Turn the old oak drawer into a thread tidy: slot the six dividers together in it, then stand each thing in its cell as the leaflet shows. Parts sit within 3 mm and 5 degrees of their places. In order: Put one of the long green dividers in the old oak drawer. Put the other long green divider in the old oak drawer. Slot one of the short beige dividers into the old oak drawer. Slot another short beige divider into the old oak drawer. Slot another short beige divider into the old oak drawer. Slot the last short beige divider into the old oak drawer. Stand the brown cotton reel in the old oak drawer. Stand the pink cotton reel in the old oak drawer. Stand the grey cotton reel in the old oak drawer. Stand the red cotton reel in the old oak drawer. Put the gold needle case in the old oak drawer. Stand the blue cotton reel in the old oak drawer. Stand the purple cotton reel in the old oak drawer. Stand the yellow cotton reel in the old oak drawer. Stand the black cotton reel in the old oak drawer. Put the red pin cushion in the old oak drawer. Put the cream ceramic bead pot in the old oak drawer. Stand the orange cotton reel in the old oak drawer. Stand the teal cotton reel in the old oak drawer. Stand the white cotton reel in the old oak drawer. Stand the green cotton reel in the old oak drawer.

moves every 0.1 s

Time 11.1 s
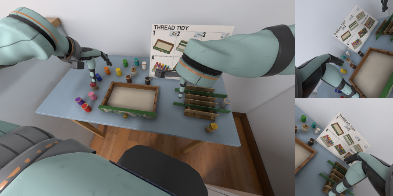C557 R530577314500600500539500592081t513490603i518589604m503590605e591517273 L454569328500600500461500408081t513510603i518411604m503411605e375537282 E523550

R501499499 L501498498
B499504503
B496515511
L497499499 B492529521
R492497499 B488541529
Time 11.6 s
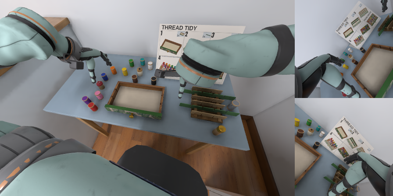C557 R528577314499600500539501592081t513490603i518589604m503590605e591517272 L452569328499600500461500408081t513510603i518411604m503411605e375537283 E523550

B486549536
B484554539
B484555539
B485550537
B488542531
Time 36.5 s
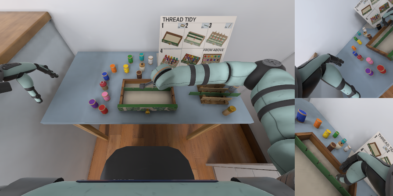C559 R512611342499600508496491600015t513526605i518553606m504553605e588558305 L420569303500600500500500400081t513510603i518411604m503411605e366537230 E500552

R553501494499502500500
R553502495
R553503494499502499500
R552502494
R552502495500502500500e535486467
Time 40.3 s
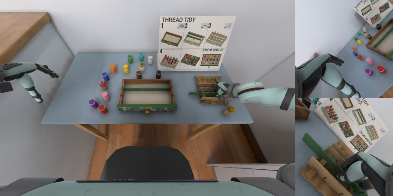C559 R595625334500600507504493600007t513530605i518550606m504549606e631543258 L420569304500600500500500400081t513510603i518411604m503411605e365537230 E500552

Rt500505500i500493500m500494500
Rt499505500i500493500m500494500
Rt499505500i500494499m500495500
R500495499t500504498i500496498m500499498
R500488499t501508497i499495498m500498498
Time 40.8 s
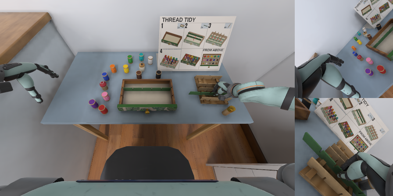C559 R595624334500600507504493600000t513532605i518544606m504545606e631543257 L420569304500600500500500400081t513510603i518411604m503411605e365537230 E500552

R497478499
R491468499t501509497i499494498m500497499
R479470498e498488502
R462483497500499500500e495500515
R451493497e493512525
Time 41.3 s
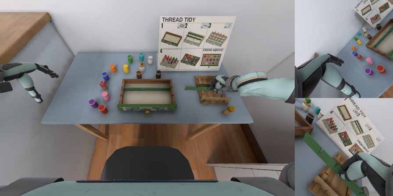C559 R582612334500600507504493600000t513533605i517544606m504545606e631538259 L420569304500600500500500400081t513510603i518411604m503411605e365537230 E500552

R448497497500499500500e490516531
R448499497
R448499496
R449498496500499500500
R448499495
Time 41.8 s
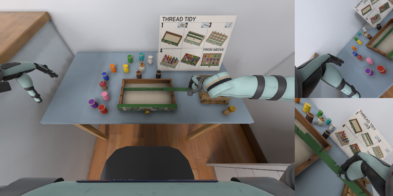C559 R553612332500600507502493600000t513533605i517544606m504545606e622548278 L420568303500600500500500400081t513510603i518411604m503411605e365537230 E500552

R448499496
R449498497501499500500e464515537
R449499496e459512535
R448499495500499500500
R449499496
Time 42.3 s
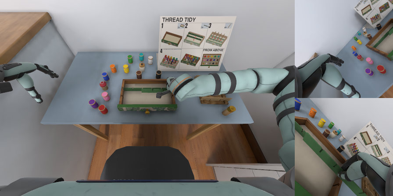C559 R524612330501600507501493600000t513533605i517544606m504545606e601557298 L420569303500600500500500400081t513510603i518411604m503411605e366537230 E500552

R449498496
R452499496500499501500
R457500496
R468502497
R482505498
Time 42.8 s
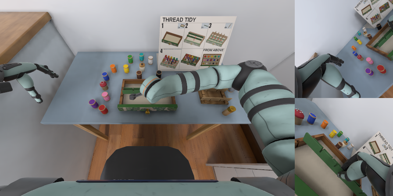C559 R502614329500600507500493600000t513533605i517544606m504545606e577562308 L420569303500600500500500400081t513510603i518411604m503411605e366537230 E500552

R492504498
R498501498
hold
hold
hold
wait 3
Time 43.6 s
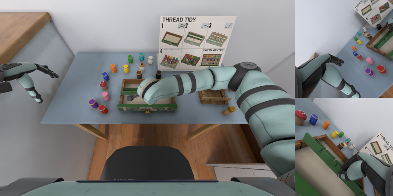C559 R500615329500600507500493600000t513533605i517544606m504545606e575563308 L420569303500600500500500400081t513510603i518411604m503411605e366537230 E500552

R503499500
hold
hold
hold
R500502498500499499500
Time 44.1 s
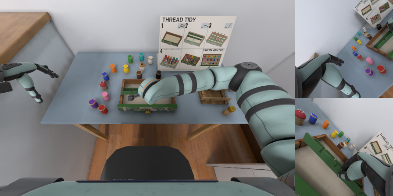C559 R501615329500600507500493600000t513533605i517544606m504545606e575563308 L420569303500600500500500400081t513510603i518411604m503411605e366537230 E500552

R499504498501499498500
R499503499
R500500499500500500500
hold
hold
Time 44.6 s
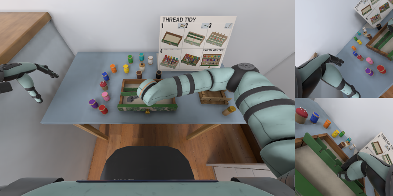C559 R500617329501600507499493600000t513533605i517544606m504545606e574564308 L420569303500600500500500400081t513510603i518411604m503411605e366537230 E500552

hold
R500499499
hold
R500499499
R500498499
R500498499500500501500
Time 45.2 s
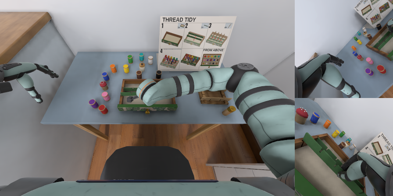C559 R500617329501600507499493600000t513533605i517544606m504545606e574565308 L420569303500600500500500400081t513510603i518411604m503411605e366537230 E500552

hold
hold
R501499499e498497501
R501500498
R500502498
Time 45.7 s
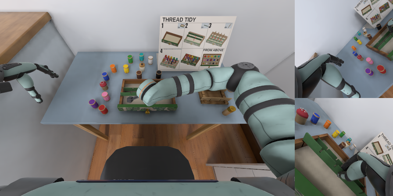C559 R500617329501600507499493600000t513533605i517544606m504545606e574564308 L420569303500600500500500400081t513510603i518411604m503411605e366537230 E500552

R500504499
R501505499
R501504499
R501502499
hold
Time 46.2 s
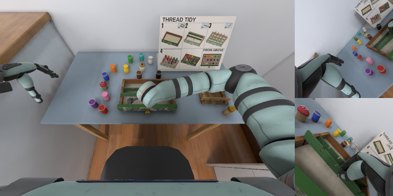C559 R499620329501600507499493600000t513533605i517544606m504545606e573566307 L420569303500600500500500400081t513510603i518411604m503411605e366537230 E500552

hold
hold
Ri500495498m500496498
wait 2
R501494499
R501490499
R501488499
R501489499501500499500
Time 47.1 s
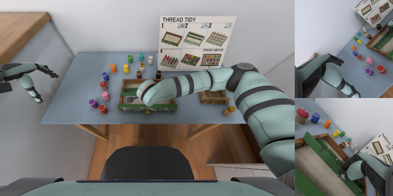C559 R500617329501600507499493600000t513533605i518545606m504545606e574564308 L420569303500600500500500400081t513510603i518411604m503411605e366537230 E500552

R501493499501501498500
R501497499500501497500
R501500500500500495500
R501502500500500495500
hold
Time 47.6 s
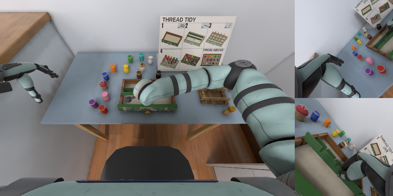C559 R500616329508599508499492600000t513533605i518545606m504545605e571562309 L420569303500600500500500400081t513510603i518411604m503411605e366537230 E500552

hold
R501499498
hold
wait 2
R501499499500499501500
R501500498500498503500
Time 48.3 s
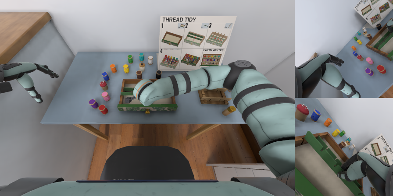C559 R500617329507599508498492600000t513533605i518545606m504545605e571563309 L420569303500600500500500400081t513510603i518411604m503411605e366537230 E500552

hold
hold
hold
hold
hold
R502498500500500502500
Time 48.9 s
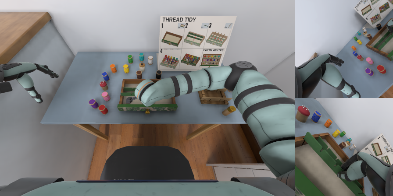C559 R500617329505600508498492600000t513533605i518545606m504545605e572563308 L420569303500600500500500400081t513510603i518411604m503411605e366537230 E500552

R502497500499500503500
hold
R501498499500499501500
hold
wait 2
R501499499
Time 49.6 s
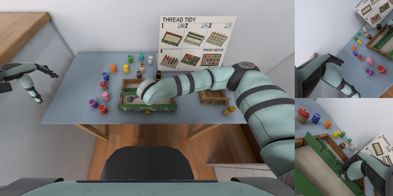C559 R500616329502600507497493600000t513533605i518545606m504545605e574563308 L420569303500600500500500400081t513510603i518411604m503411605e366537230 E500552

R500501499
R500503499
R501504499
R501505499
R501505499
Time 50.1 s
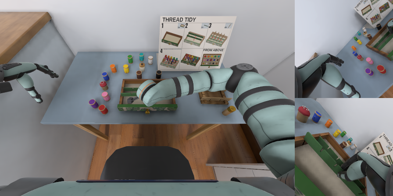C559 R500619329502600507497493600000t513533605i518545606m504545605e574565308 L420569303500600500500500400081t513510603i518411604m503411605e366537230 E500552

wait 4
R501499499
hold
hold
hold
R501502499
R501507498501500500500
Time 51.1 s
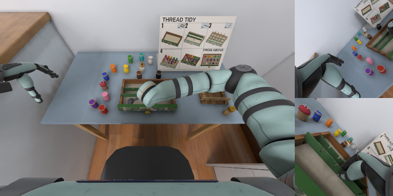C559 R500620329502600507497493600000t513533605i518545606m504545605e574566307 L420569303500600500500500400081t513510603i518411604m503411605e366537230 E500552

R501509498
R501509499
R501508499
R501505499500500501500
R501502499
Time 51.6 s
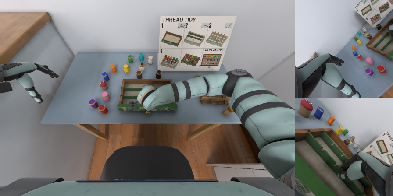C559 R500625329502600508497492600000t513533605i518545606m504545605e573570306 L420569303500600500500500400081t513510603i518411604m503411605e366537230 E500552

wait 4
Rt501505498i500497499m500498499
R501499499t500501500i500501500m500499500
Rt500499500m500501500
Rt500498500i500502500m500502500
Rt500498500i500502500m500503500
R501497499t500497500i500503500m500503500
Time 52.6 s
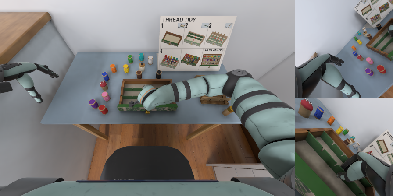C559 R500626329502600508497492600003t513531605i518547606m504547606e574570306 L420569303500600500500500400081t513510603i518411604m503411605e366537230 E500552

R501491499t500495500i500507500m500506500
R501483499i500505500
R502471500e501481505
R506464501
R521471507
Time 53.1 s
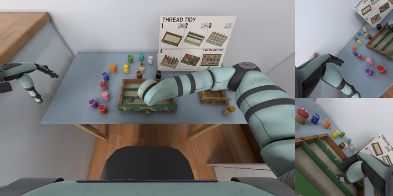C559 R501615329502600508497492600014t513526605i518553606m503553606e575562308 L420569303500600500500500400081t513510603i518411604m503411605e366537230 E500552

R537482513500501500500
R546492516
R549499517500501500500
R549502518
R548503518500501500500
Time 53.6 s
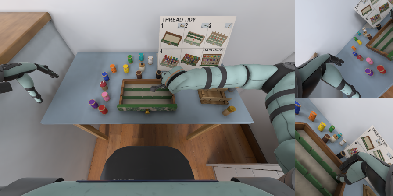C559 R524611338501600508499492600014t513526605i518553606m503553606e598558300 L420569303500600500500500400081t513510603i518411604m503411605e365537230 E500552

R548502518
R549502518500501500500e531490477
R549503518500502500500e527489478
R549503517e524491478
R548502517e521492479
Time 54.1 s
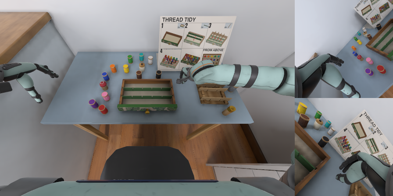C559 R551613349501600507501493600014t513526605i518553606m503553606e614553287 L420569303500600500500500400081t513510603i518411604m503411605e365537230 E500552

R548501518500501501500e518492480
R549502518e514493483
R549502517501501500500e512494484
R549502517501502500500e508495489
R547502517
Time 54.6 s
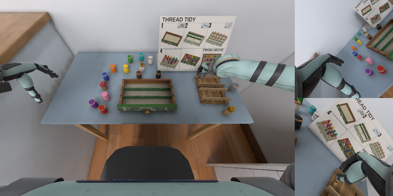C559 R578615359501600507503493600014t513526605i518553606m503553606e622549278 L420569303500600500500500400081t513510603i518411604m503411605e365537230 E500552

R542502516500501500500
R537501514
R527500509
R517499505501501500500
R508499502
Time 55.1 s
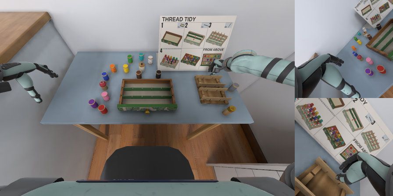C559 R596616366500600507504493600014t513526605i518553606m503553606e623548276 L420569303500600500500500400081t513510603i518411604m503411605e365537230 E500552

hold
hold
hold
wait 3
R499498499
hold
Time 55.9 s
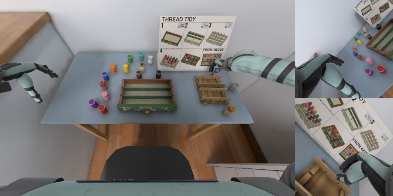C559 R596616366500600507504492600014t513526605i518553606m503553606e623548276 L420569303500600500500500400081t513510603i518411604m503411605e365537230 E500552

hold
hold
R500504498
R500510498499499500500
R501513499
R501513499
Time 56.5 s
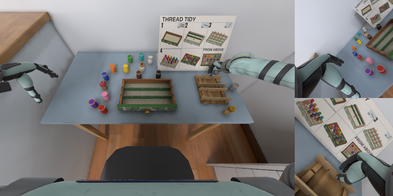C559 R596620366500600506503494600014t513526605i518553606m503553606e623550276 L420569303500600500500500400081t513510603i518411604m503411605e365537230 E500552

R500511499
R500509499
hold
R500500499
hold
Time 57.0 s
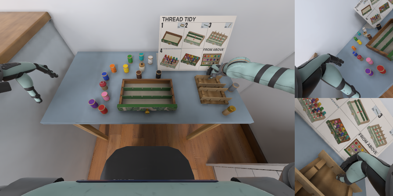C559 R596625366500600507503493600014t513526605i518553606m503553606e622553277 L420569303500600500500500400081t513510603i518411604m503411605e365537230 E500552

Rt500506500i500493500m500494500
hold
Rt500506499i500492499m500494499
Rt500506500i500494499m500494500
R500494499t500505500m500495500
